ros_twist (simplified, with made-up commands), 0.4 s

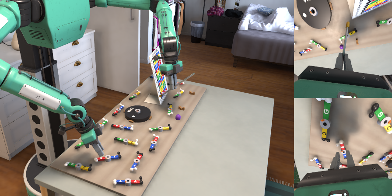R 536 -382 65, 30 22 -93, -58 81 0, 21. L 666 86 173, 19 -9 -98, 42 91 0, 7. Base. Camera 1040 -1094 770, -35 81 -48, 91 41 3

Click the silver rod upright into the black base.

right_twist: {linear: {x: 0.000, y: 0.000, z: 0.000}, angular: {x: 0.00, y: 0.00, z: 0.00}}
right_gripper: {position: 0.021}
left_twist: {linear: {x: -0.038, y: -0.074, z: 0.032}, angular: {x: -0.11, y: -0.37, z: 0.58}}
left_gripper: {position: 0.000}
cmd_vel: {linear: {x: 0.000, y: 0.000}, angular: {z: 0.000}}
